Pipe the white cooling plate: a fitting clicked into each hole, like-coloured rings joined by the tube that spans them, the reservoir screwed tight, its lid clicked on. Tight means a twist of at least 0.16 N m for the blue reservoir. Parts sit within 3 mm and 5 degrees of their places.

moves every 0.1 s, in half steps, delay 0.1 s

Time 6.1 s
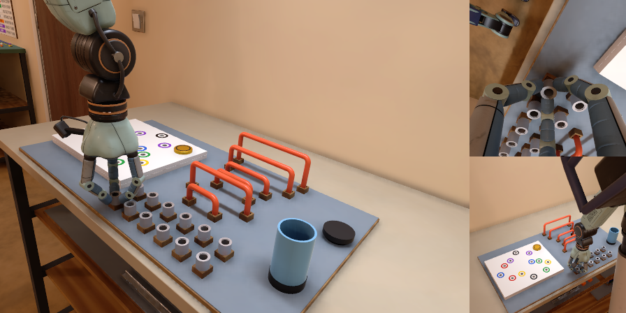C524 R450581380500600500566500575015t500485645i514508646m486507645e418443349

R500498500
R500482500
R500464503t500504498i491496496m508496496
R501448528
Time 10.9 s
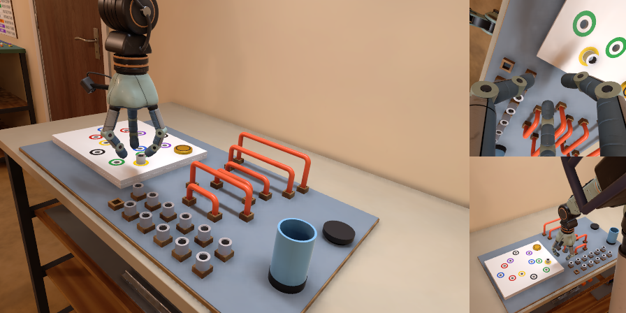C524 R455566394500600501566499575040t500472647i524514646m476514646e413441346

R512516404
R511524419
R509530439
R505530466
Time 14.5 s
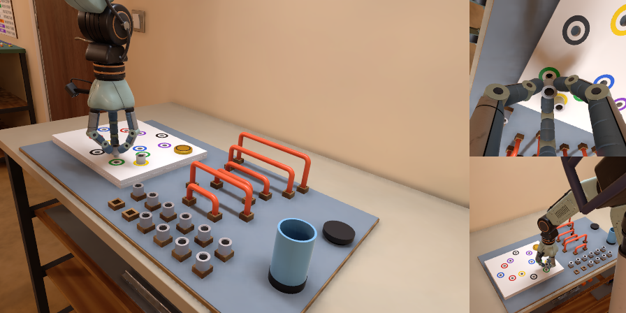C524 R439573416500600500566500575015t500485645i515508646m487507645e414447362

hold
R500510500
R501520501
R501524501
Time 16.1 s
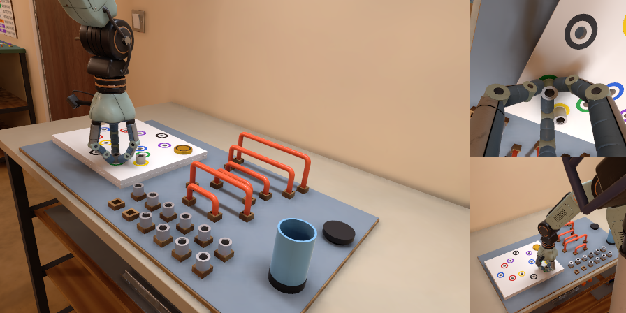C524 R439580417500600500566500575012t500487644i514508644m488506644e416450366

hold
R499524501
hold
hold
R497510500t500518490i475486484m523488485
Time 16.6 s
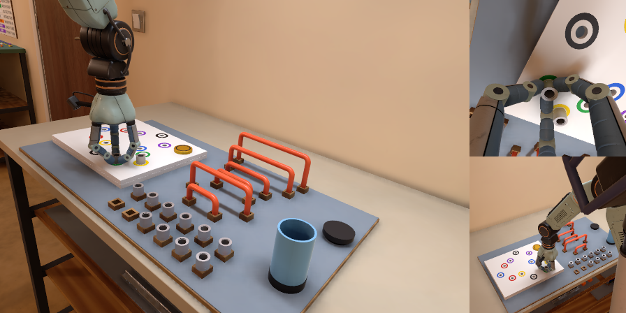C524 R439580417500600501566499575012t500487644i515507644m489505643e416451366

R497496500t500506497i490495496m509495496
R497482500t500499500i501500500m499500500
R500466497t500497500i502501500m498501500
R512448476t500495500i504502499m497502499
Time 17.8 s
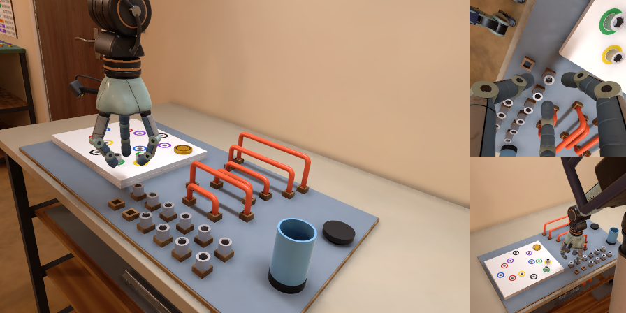C524 R456566385500600501566500575041t500472646i525514647m475514646e412440343

R547518414
R540524427
R530528443
R518528467
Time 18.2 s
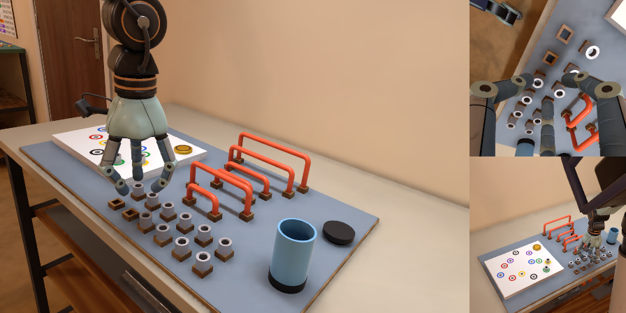C524 R465570368499600501566500575041t500471646i525514647m475514646e417441341

R510524487
R503514497
hold
hold
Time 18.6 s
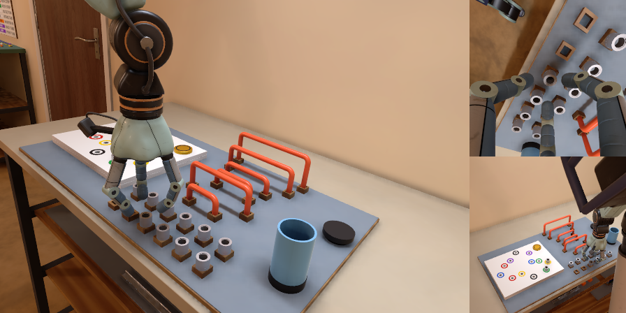C524 R467574365500600500566500575041t500471646i525514647m475514646e420442342

R500520500t500506500i495497500m504498500
R500538500t500512500i490494500m510495500
R500536500t500512500i490494500m510495500
R500524500t500501500i498499500m502499500
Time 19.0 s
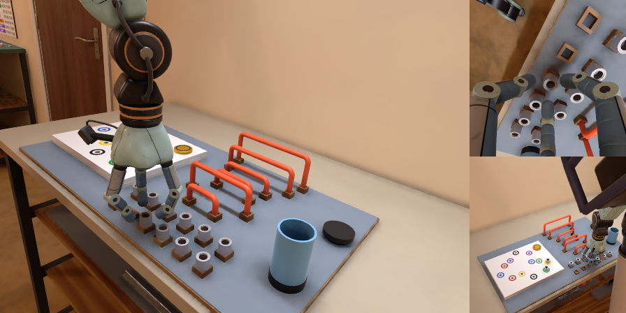C524 R467579365500600500566500575028t500479647i519511647m480512646e424444344

R499512501t500504498i494496497m505497498
R500504500t500508497i490494495m509494496
R500502500t500511496i487492494m512493495
Ri489494495
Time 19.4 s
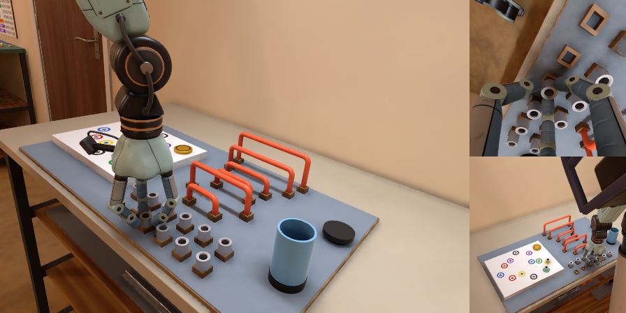C524 R467581365500600500566500575016t500485645i514507645m485508645e425445345

Rt500505498i491496496m508496496
R500498500
R500484500
R500470503
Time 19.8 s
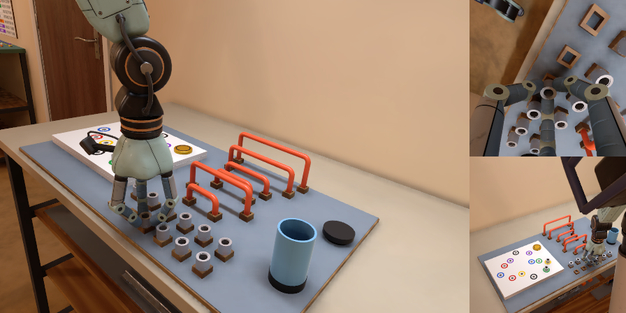C524 R467581365500600500566500575015t500485645i514507645m486508645e424444344

R493454521t500504498i493497497m506497497
R487446548
R482454574
R479468588t500505498i492497496m507496497
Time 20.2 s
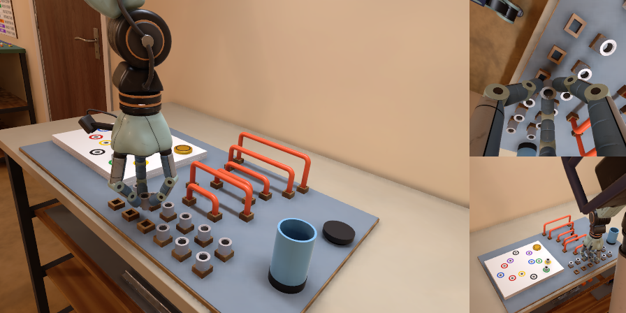C524 R465571372500600500566500575016t500485645i514507645m486508645e417441343

R476480594t500506498i490496496m509496496
R475486595t500507497i489495495m510495495
R475492595
R475494598
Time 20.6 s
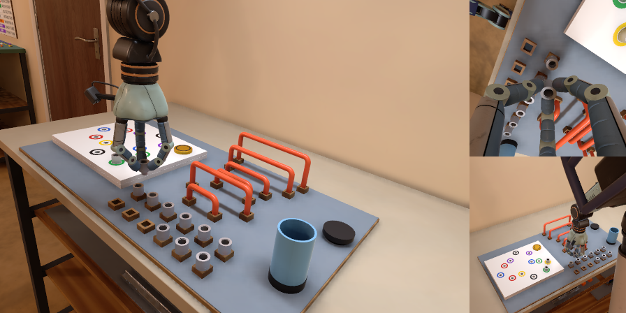C524 R460566392500600499566500575015t500485645i514507646m485508645e416443350

R476498597
R478504595
R476510594
R478514590
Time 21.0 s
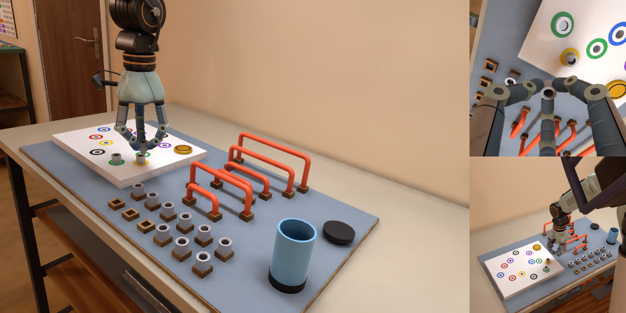C524 R455566414500600499566500575015t500485645i514507646m485508645e418448360

R482520577
R484524557
R491526533
R497522511t500505498i491496496m508497496
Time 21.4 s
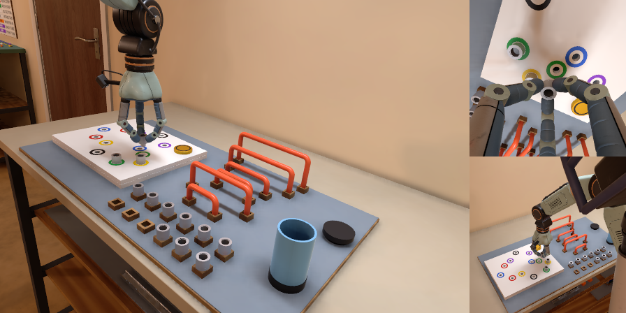C524 R450571429500600499566501575015t500485645i514507646m485508645e419454369

R501512501t500503499i493497497m507498498
Rm507498497
R500500500
Rt500504498
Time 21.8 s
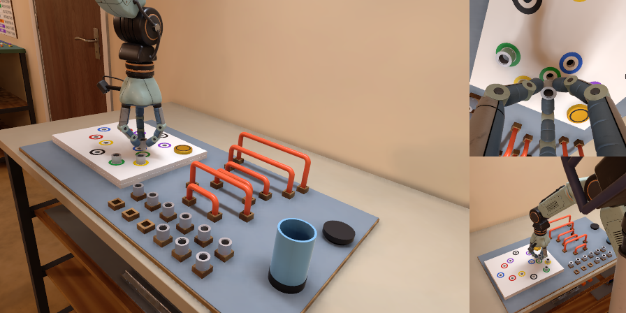C524 R450573429500600500566500575016t500485646i514508646m485509646e420455370

hold
R499504501
R497508503
R497512503
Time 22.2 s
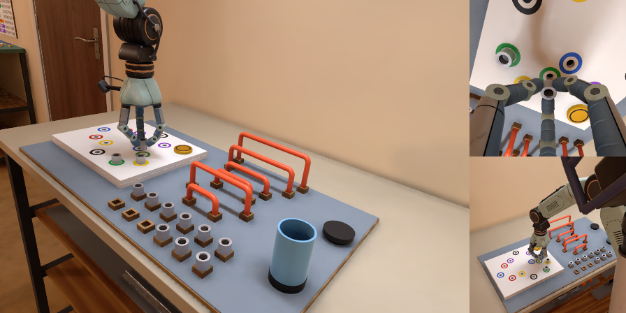C524 R450574429500600500566500575016t500485646i514508646m486509646e420455370

R499512501
R500516500
R500520500
R500514500
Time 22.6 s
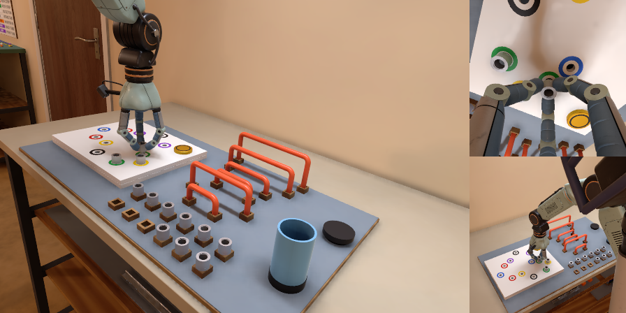C524 R450577430500600500566500575016t500485646i514508646m486509646e421457372

hold
hold
R500504500t500505498i489496495m509495496
R500508500t500512494i482491489m517491490
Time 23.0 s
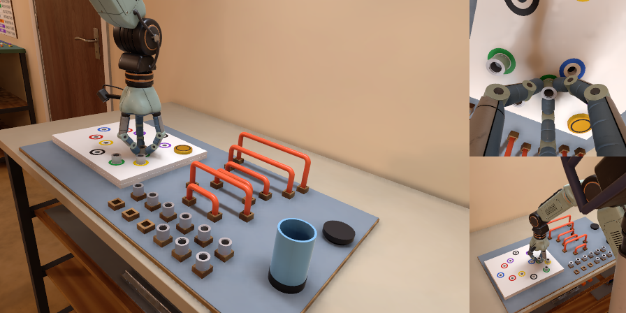C524 R450578430500600500566500575016t500485645i514508646m486509646e421457373

R500514500t500517490i475487483m523487484
R500520500t500519488i472486480m526485481
R501522499t500521487i470485478m529484479
R501526499500500500500t500523485i469483475m531482476
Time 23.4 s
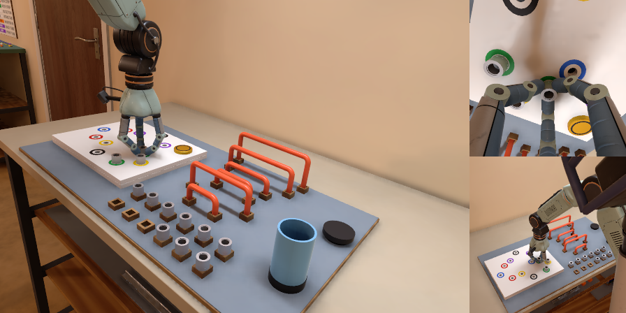C524 R450580430500600500566500575013t500487644i512507644m486508644e421458373

hold
Ri470483476
hold
hold
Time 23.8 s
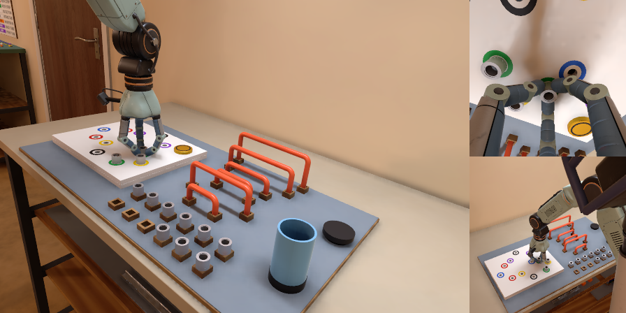C524 R450580430501600501566499575012t500487644i512506643m486508644e421458373

R500508497t500512493i483491490m517490490
R500496497t500501500i499500500m500499500
R500480497t500498500i501501500m498500500
R501462493t500496500i503502500m497501500
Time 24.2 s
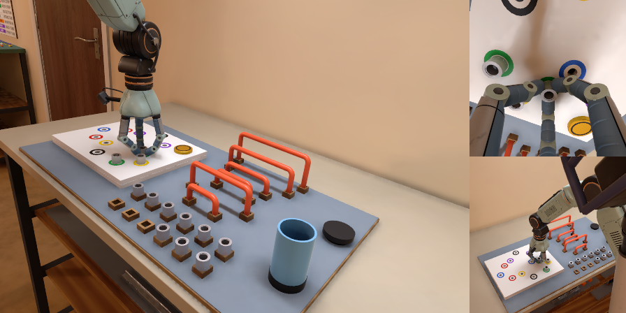C524 R450579430500600500566500575015t500486645i514507645m485509645e421457372

R512448467t500489500i507505500m492504500
R523448436t500488502i509506501m492505501
R531462413t500490502i508506502
R534476405m496502501
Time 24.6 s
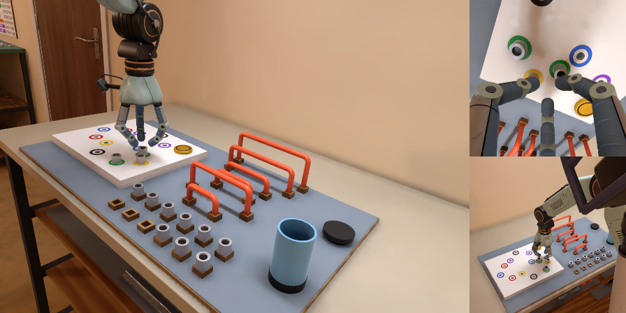C524 R453569420500600501566499575033t500476645i521511645m478513645e419449361

R535484400t500497501m498501501
R535490398
R535496398i501501500
R535500398
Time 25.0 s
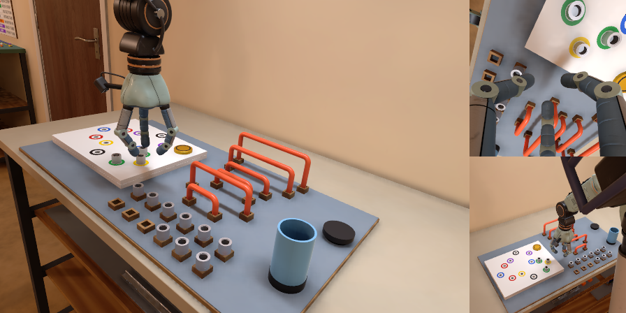C524 R461566398500600501566499575040t500472647i524514646m475514646e417443349

R536504396
R536506396
R538510397
R535516400
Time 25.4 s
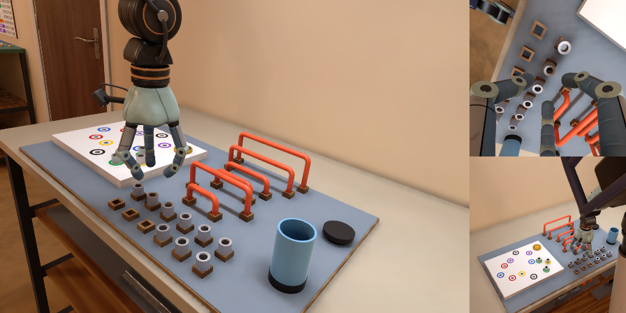C524 R469567376500600502566499575041t500472647i525514646m475514646e418441342

R531522413
R523526433
R515526462
R508524483
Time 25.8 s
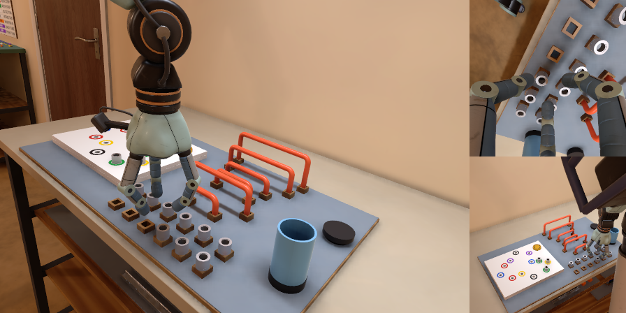C524 R475571358500600501567499575041t500472647i525515646m475514646e422442340

R503516494
hold
hold
hold
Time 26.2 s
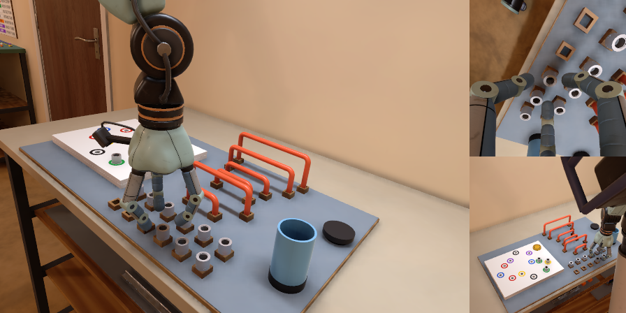C524 R476574357500600501566499575041t500472647i525515646m475514646e424443340

R500518500t500512500i490494500m510494500
R501536501
R503534503t500511500i490494500m510494500
R501524501i495497500m505497500
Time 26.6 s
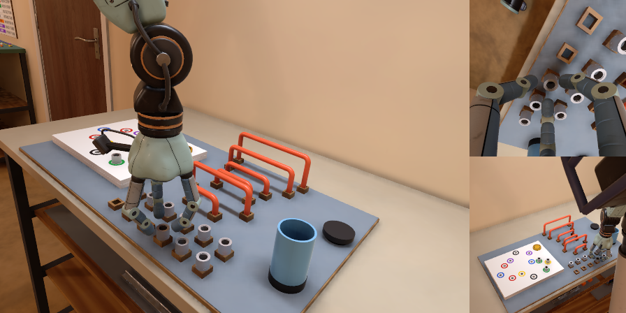C524 R476580357500600501566500575021t500483647i517510647m484509647e428445342

R499512499t500501499i498499499m502499499
R499506499t500503498i495497497m505497497
R500502500m504498497
Rt500504498i494497497m506497497
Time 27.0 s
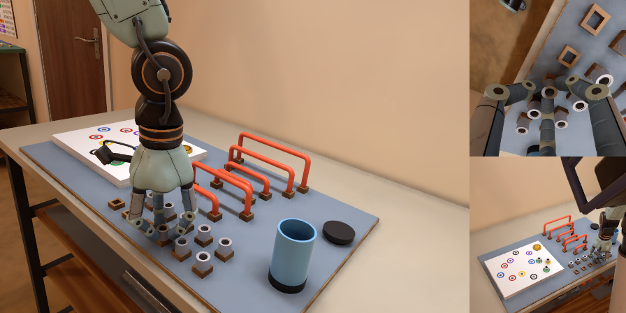C524 R476581357500600501566499575017t500485646i515509646m486508646e429446343

Rt500504498i494497497
R500496500t500505498i492496497m507497497
R500482500
R499464504
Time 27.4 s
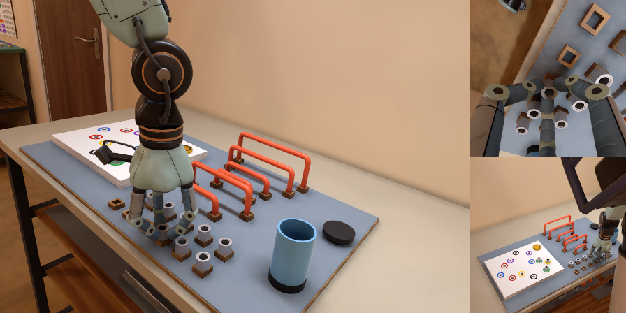C524 R476580357500600501566499575016t500486645i515508646m486508646e428445342

R491444524
R481434551
R472446575t500505498i492496496m508496497
R468464591t500506498i491495495m509496496
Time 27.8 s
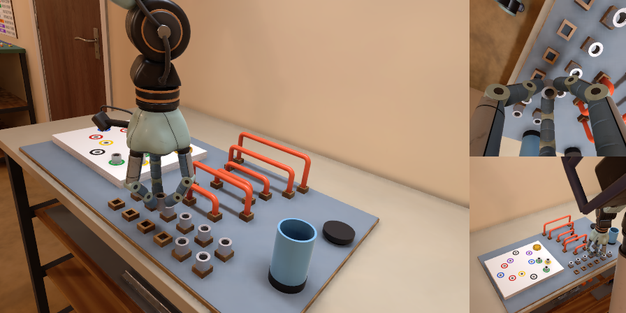C524 R471567370501600500566499575015t500486645i515508646m486508646e418441341

R465476600t500507497i490495494m510495495
R464484601i489495495
R464492601i489495495m511495495
R464498601
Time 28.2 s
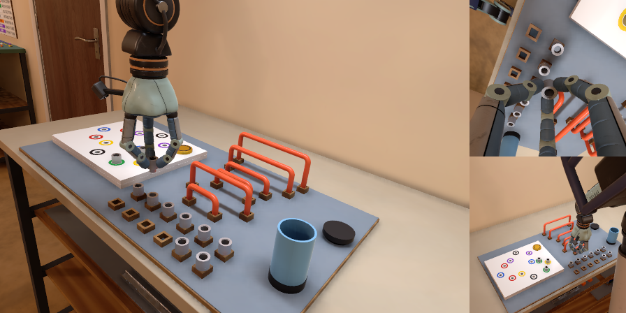C524 R464563389501600500566500575015t500486645i514508646m486507646e416442346

R464502604
R462504605
R462508603
R464512601
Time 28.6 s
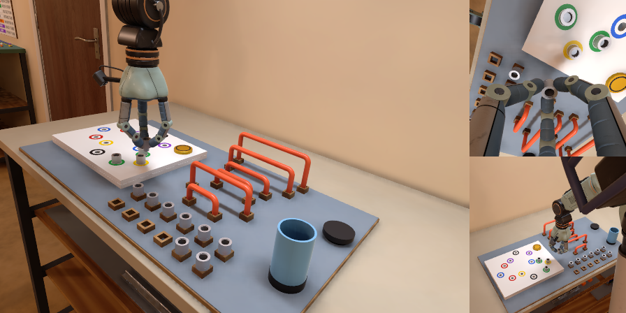C524 R456564412501600499566500575015t500486645i514508646m486507646e417446357

R464516601
R465520600
R470526585
R477532567
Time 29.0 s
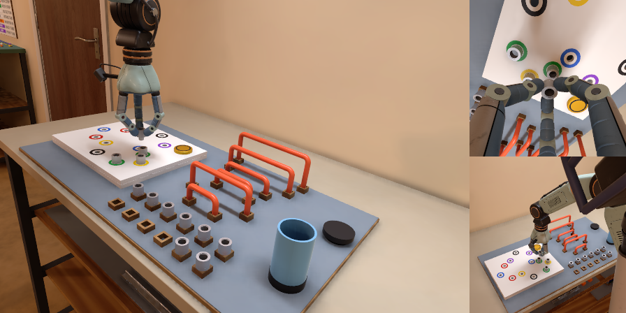C524 R448568433501600499566500575015t500486645i514508646m486507646e418454370

R485530538
R493524516
R499514504t500505498i491495496m509497496
Rt500504498i493496496m507498496
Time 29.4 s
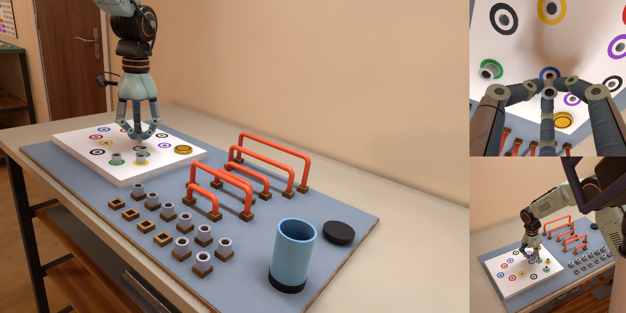C524 R446573438500600500566500575015t500486646i515508646m486507646e419457375

hold
Rm507498497
R500502500
R499510501
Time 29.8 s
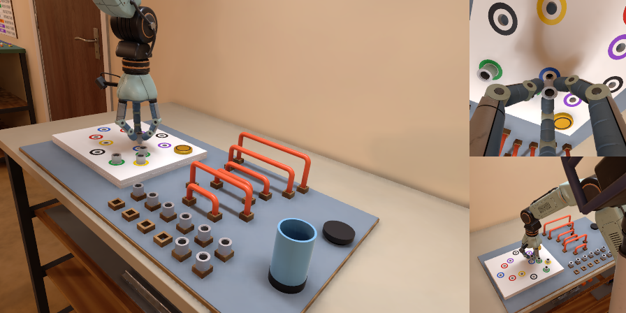C524 R446573438500600500566500575015t500486645i515508646m486508646e419457375

R500518503
R500522503
R500522500
R500514500
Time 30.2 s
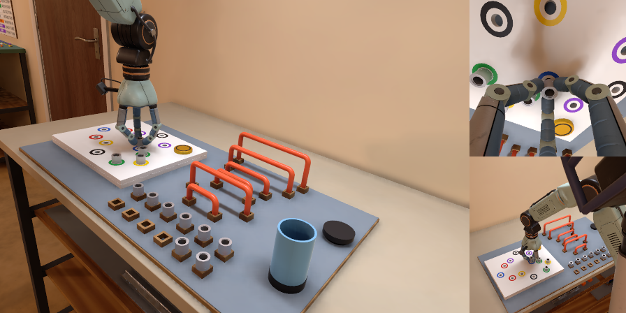C524 R446578438500600500566500575015t500486645i515508646m486508646e420459377

R500504500
hold
hold
R500504500t500506497i490495495m510496495
R500508500t500512494i482491490m518491490
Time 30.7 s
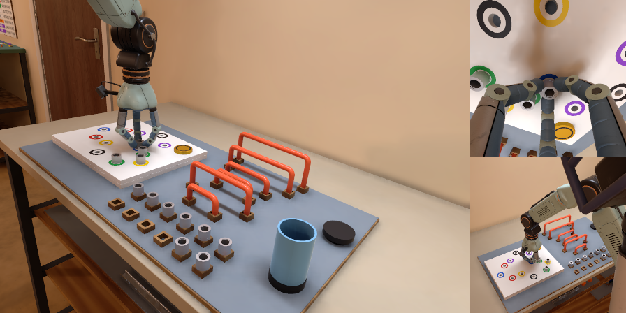C524 R446579438500600500566500575015t500486645i515508646m486508646e420460377

R500514500t500518490i476487484m524487484
R500520500t500520488i472485481m527486481
R500522500t500522486i470484478m529485478
R500526500t500525484i468482475m531482475
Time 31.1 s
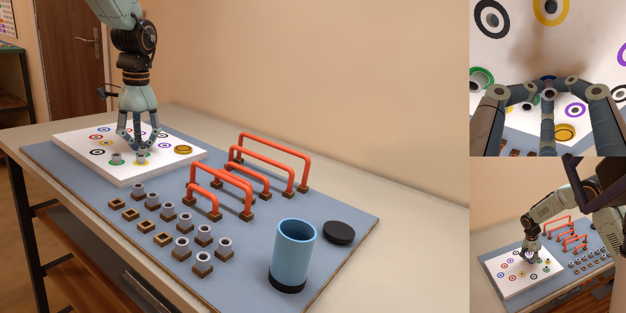C524 R446580438501600501566499575013t500487644i514508645m487507644e420460377

Rt500524485
hold
R499522501
hold
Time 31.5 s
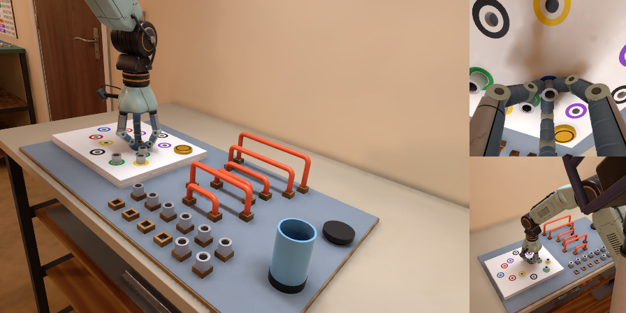C524 R446580438501600501566499575012t500488644i514508645m488506644e420461378

R499520501t500519489i474486483m524487484
R499510501t500507497i490495496m509495496
R499496501t500499500i501500500m500501500
R499480501t500497500i503501500m498501500
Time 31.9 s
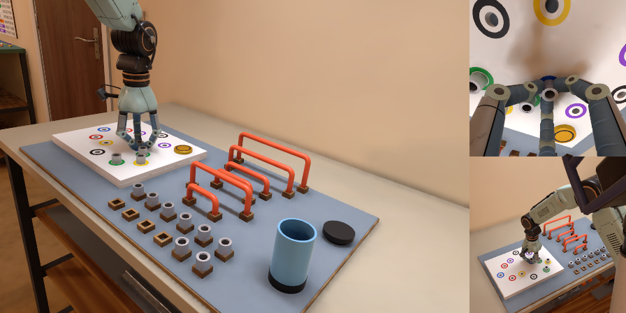C524 R446580438500600501566499575014t500487645i515508645m487506644e420460377

R501466496t500496500i504502500m497502500
R512452470t500488500i509506500m491506500
R524452440t500487501i508505501m491507501
R534462419t500490501i506504501
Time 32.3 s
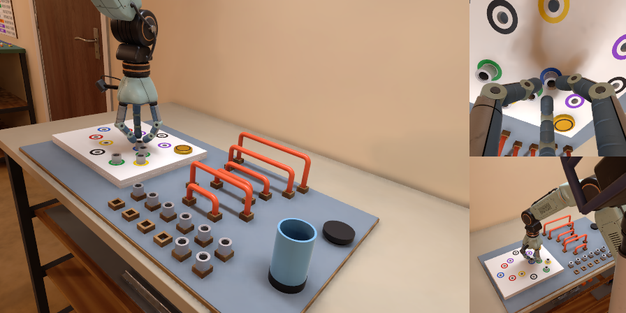C524 R448572434500600500566499575028t500478645i521511645m481510645e419454370

R539476410t500496501m496503501
R539484407m498501501
R539490405
R541494403
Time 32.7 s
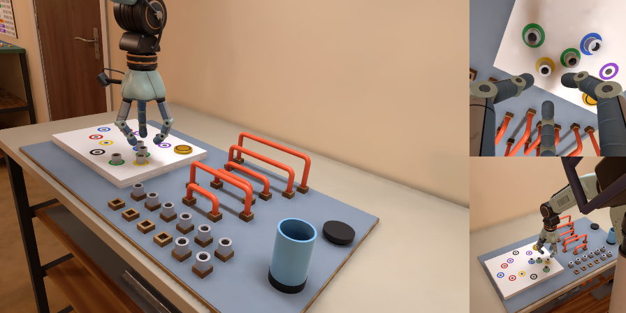C524 R457567414500600501566499575041t500472646i525514646m476514646e419447357

R541496406
R542498404
R541498403
R541500403
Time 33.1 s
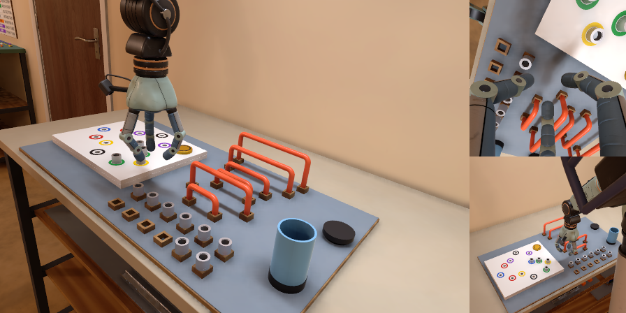C524 R467566390500600501566499575041t500472646i525514646m475514646e419443348

R541504403
R542506404
R541508403
R541512403
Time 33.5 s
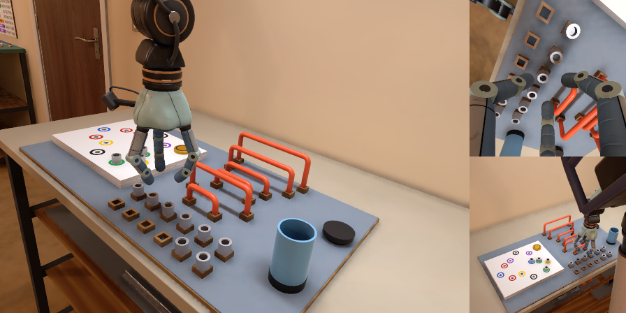C524 R475566372500600501566499575041t500472646i525514646m475514646e420442342

R539516407
R534522422
R527524437496500499500
R516524463
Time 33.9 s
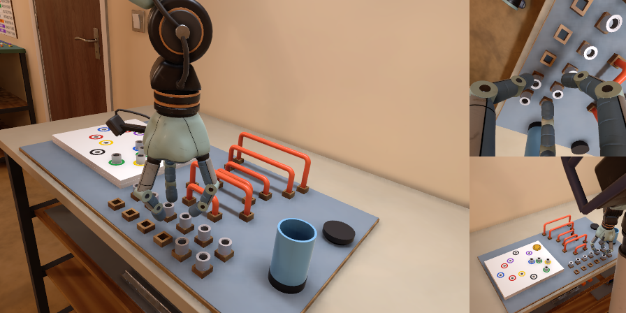C524 R483571352500600501566499575041t500472646i525514646m475514646e426444338

R507522484
R504514496
R501504499
hold
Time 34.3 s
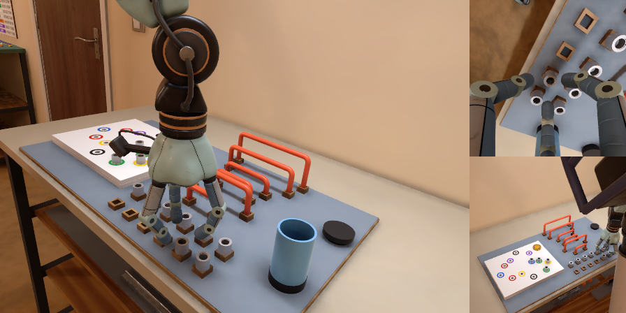C524 R484574350500600500566500575041t500472646i525514646m475514646e429445339

hold
R501520501t500505500i496498500m505497500
R501536501t500511500i490495500m510494500
R501536501t500511500m510494500
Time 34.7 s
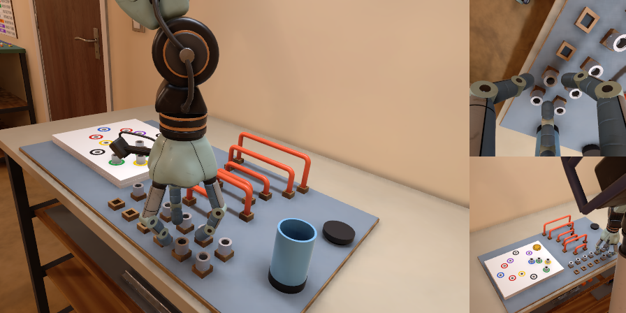C524 R484577350500600500566500575037t500474646i523513646m477513646e432446340

R500524500t500501500i499499500m502499500
R499512501t500504499i495497498m506497498
R499504501t500507497i490494495m510494495
R500502500t500511496i487493494m512493494
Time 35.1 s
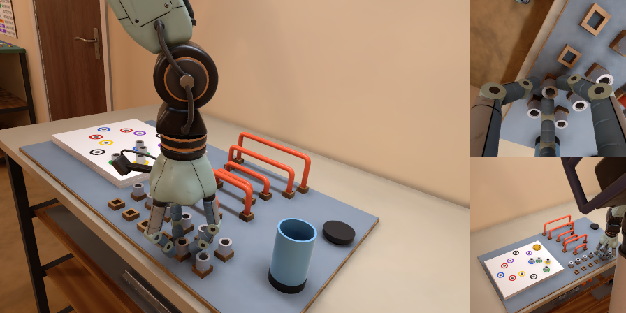C524 R484581350500600500566500575021t500481646i517509646m484509646e434448340

hold
Rt500506498
R500496500t500505498
R500482500
